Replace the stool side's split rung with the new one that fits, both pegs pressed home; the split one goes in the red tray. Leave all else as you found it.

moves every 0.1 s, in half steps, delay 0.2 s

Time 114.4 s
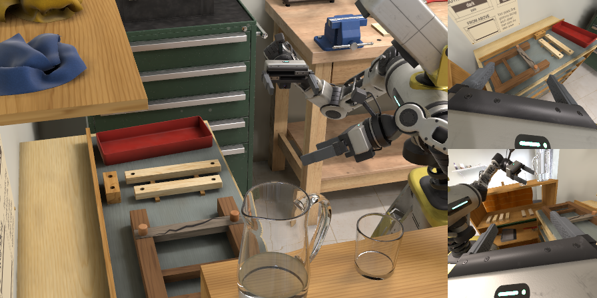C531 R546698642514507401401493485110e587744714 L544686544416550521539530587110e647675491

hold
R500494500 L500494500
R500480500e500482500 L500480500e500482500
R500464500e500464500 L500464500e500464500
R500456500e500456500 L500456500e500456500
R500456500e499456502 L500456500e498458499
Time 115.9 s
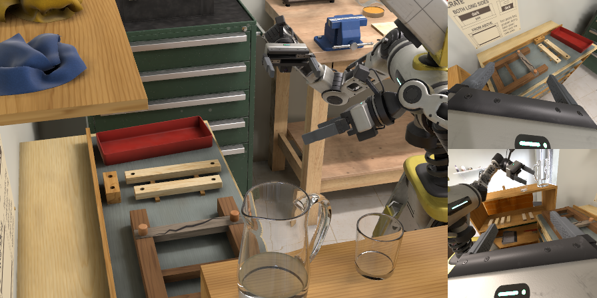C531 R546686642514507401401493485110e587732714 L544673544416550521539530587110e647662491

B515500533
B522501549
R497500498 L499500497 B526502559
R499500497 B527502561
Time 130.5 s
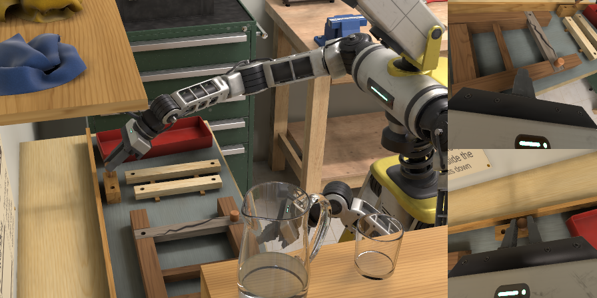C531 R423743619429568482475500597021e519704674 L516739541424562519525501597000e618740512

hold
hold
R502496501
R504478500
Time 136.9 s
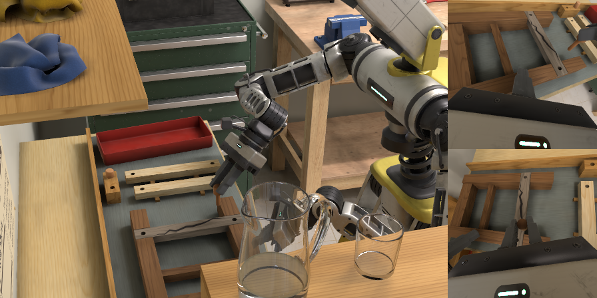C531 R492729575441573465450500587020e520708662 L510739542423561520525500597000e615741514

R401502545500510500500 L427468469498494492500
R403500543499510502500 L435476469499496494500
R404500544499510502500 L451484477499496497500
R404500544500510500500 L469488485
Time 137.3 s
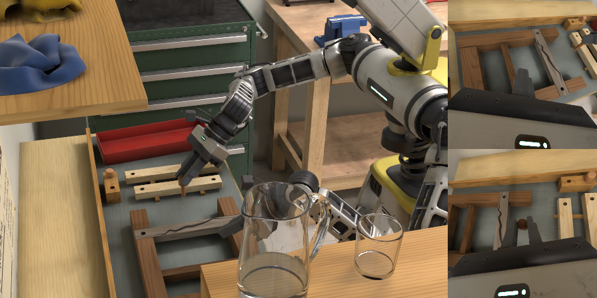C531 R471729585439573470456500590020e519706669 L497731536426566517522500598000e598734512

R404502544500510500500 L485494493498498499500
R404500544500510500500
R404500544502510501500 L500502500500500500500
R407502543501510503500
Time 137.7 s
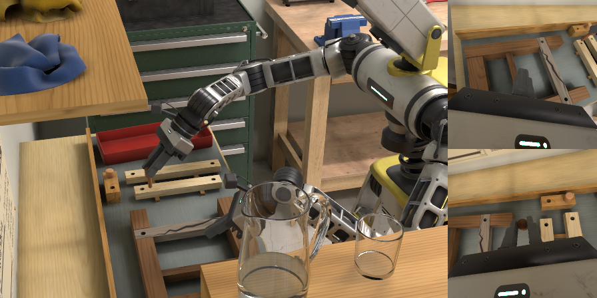C531 R450729594436573474463501593020e518703671 L491728533427567515520500598000e591730512

R418512536499510502500
R433524529500508500500
R455530519
R476530511
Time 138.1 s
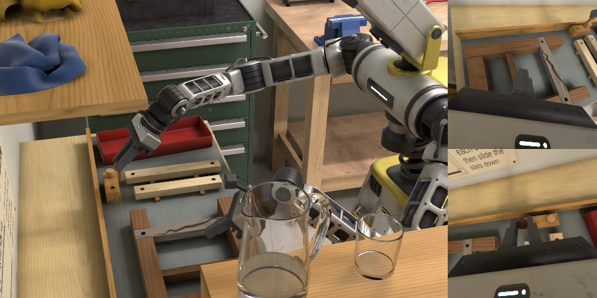C531 R431731603435573479470500595020e517700667 L491729533427567515520500598000e591730512

R492520502
hold
hold
hold
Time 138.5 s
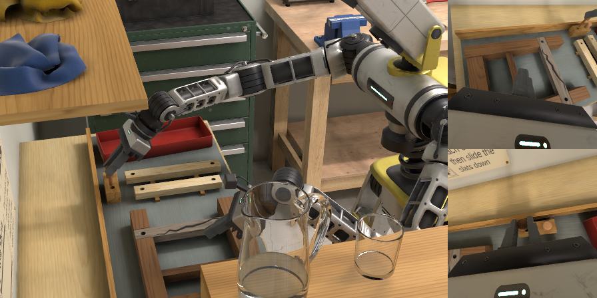C531 R426736605434573480471500596020e517700663 L491729533427567515520500598000e591730512

hold
hold
R502500501
hold
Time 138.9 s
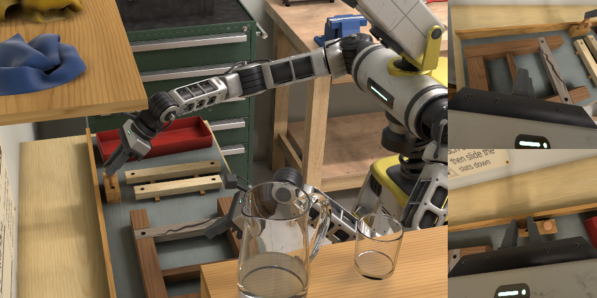C531 R426736605434573480471500596020e517700663 L491729533427567515520500598000e591730512

hold
hold
R501504503
R502510504499500502500
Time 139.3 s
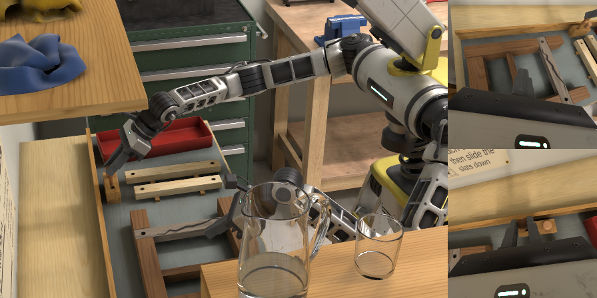C531 R426736605434573480471500596020e517700663 L491729533427567515520500598000e591730512

R501516503
R500520500
R501514498
hold
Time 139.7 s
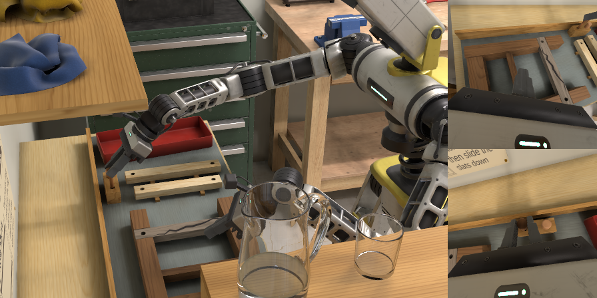C531 R426738606434572480471500596021e517702664 L491729533427567515520500598000e591730512

hold
hold
R500516500
R500530500
R500536500
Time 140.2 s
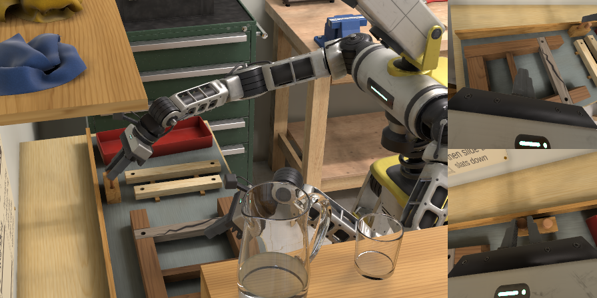C531 R426740606434572480471500596021e517702664 L491729533427567515520500598000e591730512

R500530500500500500525
R500518500
hold
hold
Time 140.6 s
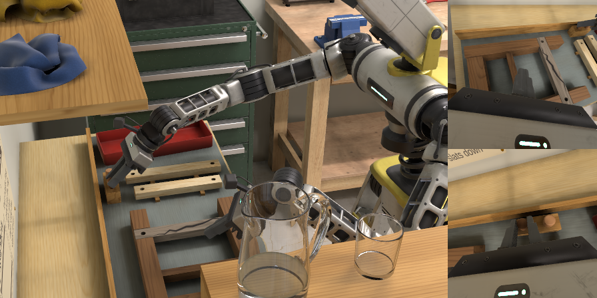C531 R426746606434572480471500596022e518705663 L491729533427567515520500598000e591730512

R500496500
R504480500
R510460499
R529446487500500500503
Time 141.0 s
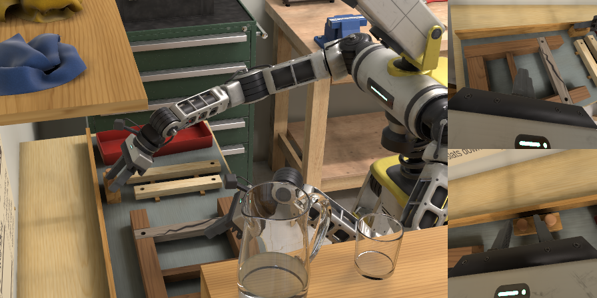C531 R426747606434572480471500596046e518705663 L491729533427567515520500598000e591730512

R550446470500502500505
R567466452
R579488438501502498503
R585502432501502498500
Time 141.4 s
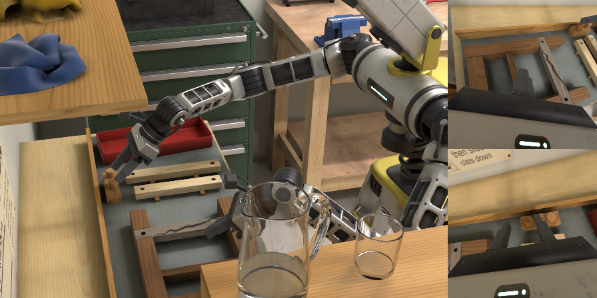C531 R433737603434572480472500596051e518703667 L491729533427567515520500598000e591730512

R586502431500502500503
R586502434500502500500
R585500432501504498503e502504459
R586500431e500492455
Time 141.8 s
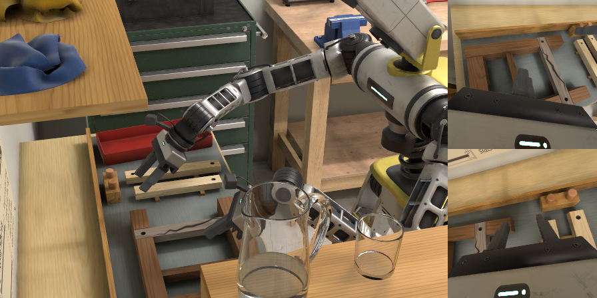C531 R450735589434572481473500596057e518705663 L491729533427567515520500598000e591730512

R585502432500502500500e498484454
R580508437500502500500e498478454
R571518443e499478452 L500500500
R551522459e501484465
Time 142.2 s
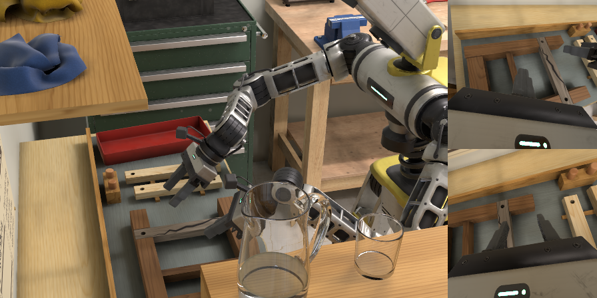C531 R469735574433572483475500597060e519705654 L491729533427567515520500598000e591730512

R531522477499500497503e504498479
R514514490e503500492
R504506498500500500500
hold
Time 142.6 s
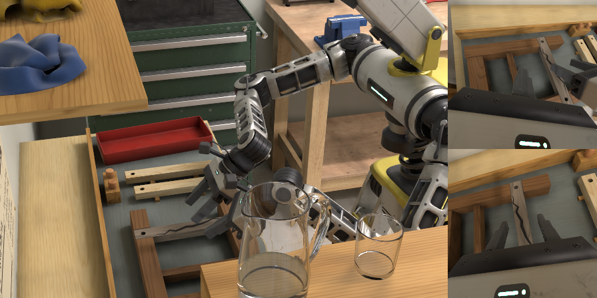C531 R481739565434573484476500597063e519702646 L491729533427567515520500598000e591730512

hold
hold
hold
R494514499
R489526495
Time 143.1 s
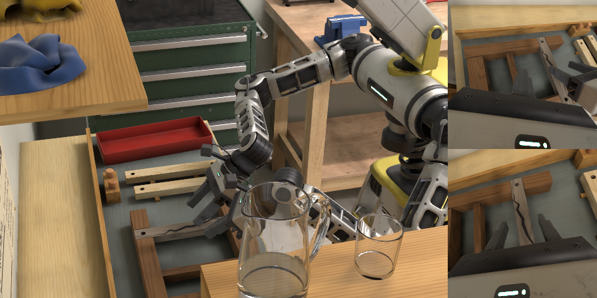C531 R481740565433573484476500597063e519702646 L491729533427567515520500598000e591730512

R485536493
R487536494500500500493e504506493
R492532497e501502494
R496524500
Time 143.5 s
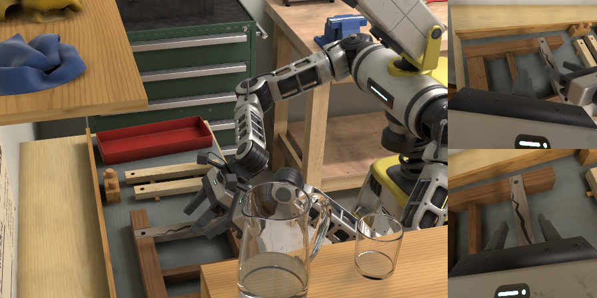C531 R479746564434573484476500597063e520703645 L491729533427567515520500598000e591730512

R498514499
R500504500
hold
R500500500500500500460
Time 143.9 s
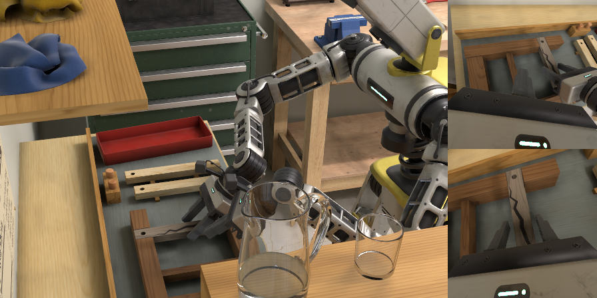C531 R478750563434573484476500597056e520704644 L491729533427567515520500598000e591730512

R500500500500500500460
R500500500500500500460
hold
hold
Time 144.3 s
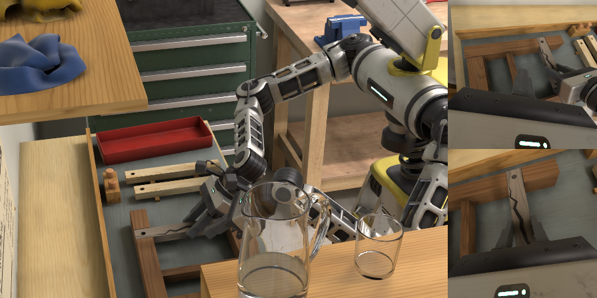C531 R478750563433573484476500597035e520704644 L491729533427567515520500598000e591730512

hold
R500492500
R500482500
R500470500
R498462503
R492456521
R487454544
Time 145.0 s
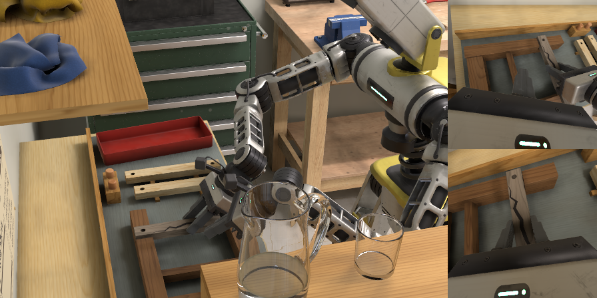C531 R478747563434573484476500597035e520703644 L491729533427567515520500598000e591730512

R481470573500498500500
R474490595
R469500603500498500500
R469500603500496500500
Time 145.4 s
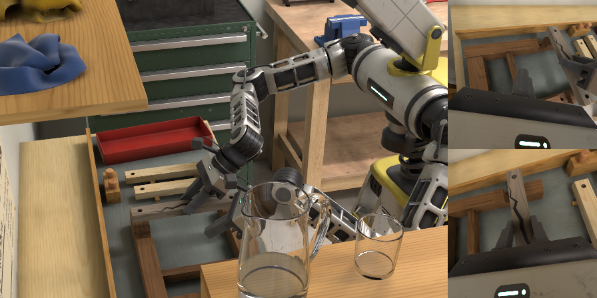C531 R476738573434573483475500597035e517699654 L491729533427567515520500598000e591730512

R471500602
R471500602500498500500
R471500602500498500500e523482592
R470502604501498498500
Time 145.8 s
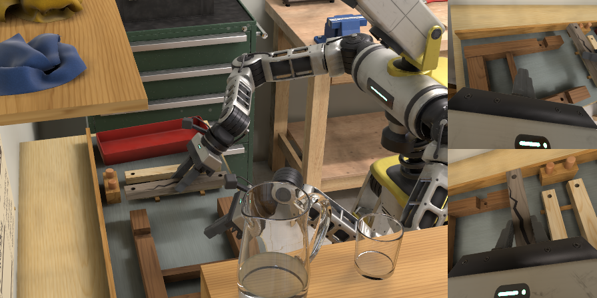C531 R469738595434573481473500596035e518699676 L491729533427567515520500598000e591730512

R469500603501498498500
R469500603500498500500
R471500602
R471500602500498500500
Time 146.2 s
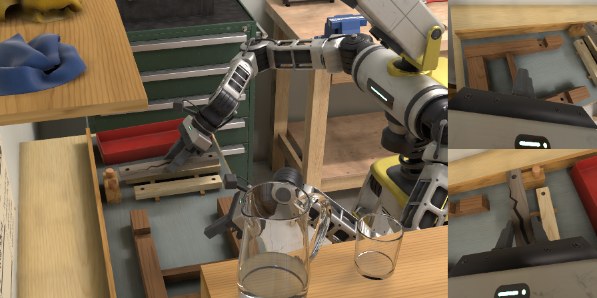C531 R462739618435573481472500596035e524695696 L491729533427567515520500598000e591731512

R470498604500496500500
R470500604e543478553
R470500604502498501500e537478542
R470500601502498501500e536482537
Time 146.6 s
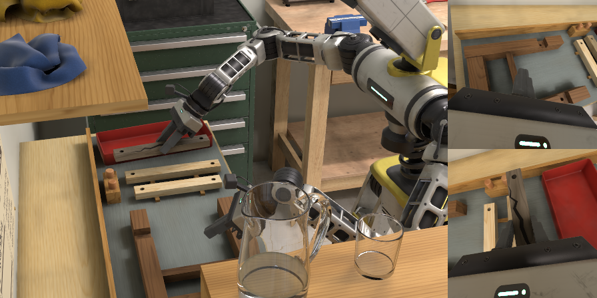C531 R456738640435573479469500595035e533692710 L491729533427567515520500598000e591731512

R473506596500498500500
R477512587500498500500
R482518562
R489522536
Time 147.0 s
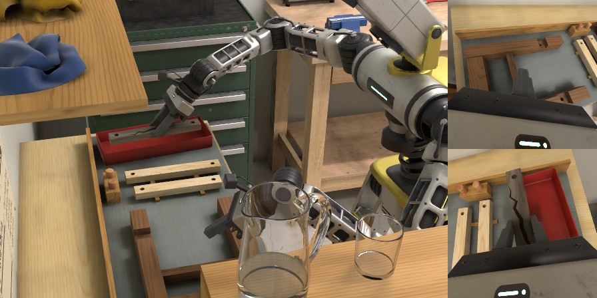C531 R450739662435573478468500595035e541688719 L491729533427567515520500598000e591730512

R496516514
hold
hold
hold
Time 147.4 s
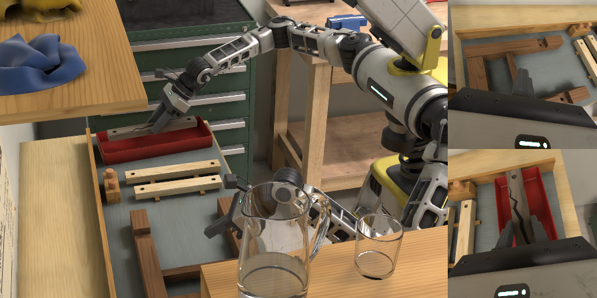C531 R447743672435573478467500594035e543688720 L491729533427567515520500598000e591730512

hold
R499516497
R500532496
R499544497
R499544497499500502500
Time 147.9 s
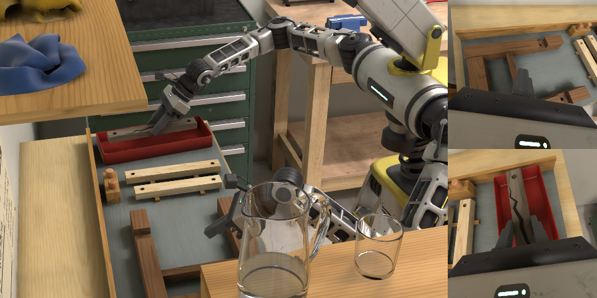C531 R447745671435573478467500594035e543689720 L491729533427567515520500598000e591730512

R501538498
R500526500
R500512500
hold
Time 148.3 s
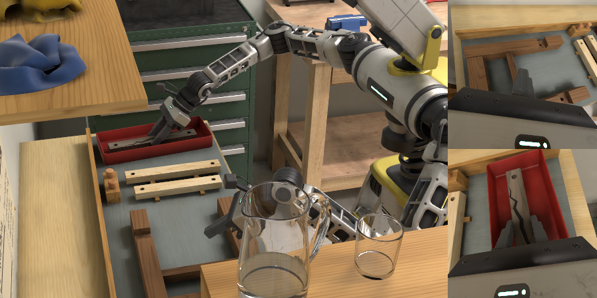C531 R447754671435573477467500594035e542692718 L491729533427567515520500598000e591730512

hold
R502502501500500500521
hold
hold
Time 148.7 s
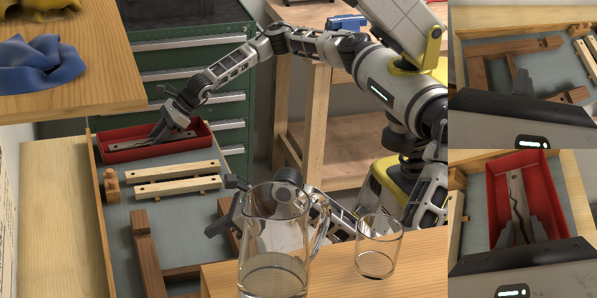C531 R447755671435572477467500594035e542692718 L491729533427567515520500598000e591730512

hold
R500490500
R502472501
R504446500
R509424496
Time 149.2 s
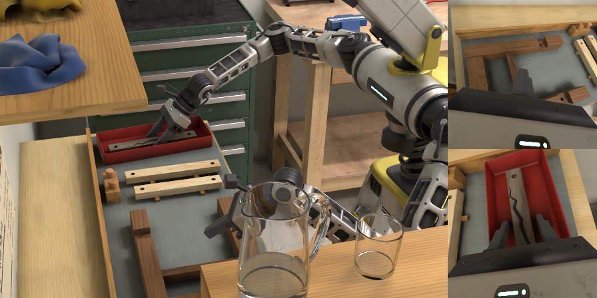C531 R447754671435573477467500594056e542692718 L491729533427567515520500598000e591730512

R519422477
R530440448499504497500
R539466426499508497503e486490492
R543488412501508498500
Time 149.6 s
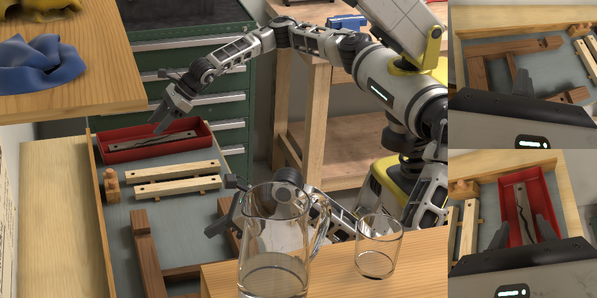C531 R450740669435572477467500594056e544688721 L491729533427567515520500598000e591730512

R544498407501506498500
R542504406499506497500
R541514412501506498503
R536532423500506500500
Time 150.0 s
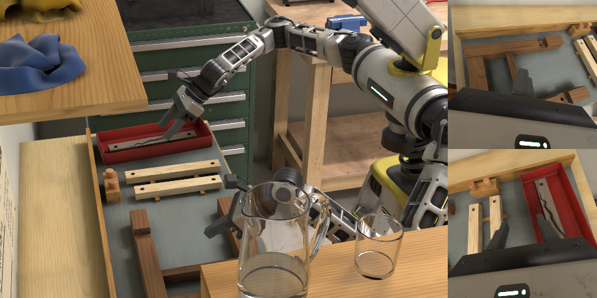C531 R459736651435574481472500596059e540688717 L491729533427567515520500598000e591730512

R526542443
R517538466
R509526482
R503512495
